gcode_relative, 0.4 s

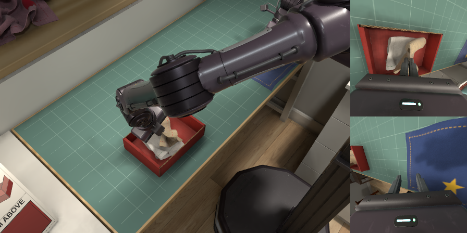R 379 -222 93, 6 53 -85, 4 -85 -53, 40. L 417 329 84, 1 -45 -89, 1 -89 45, 3. Base. Camera -25 783 979, 39 -47 -79, -74 -67 3

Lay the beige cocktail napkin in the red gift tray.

T2 G91 G1 X0.0 Y17.2 Z-20.1 A-3.0 B-0.1 C0.0 S0.0
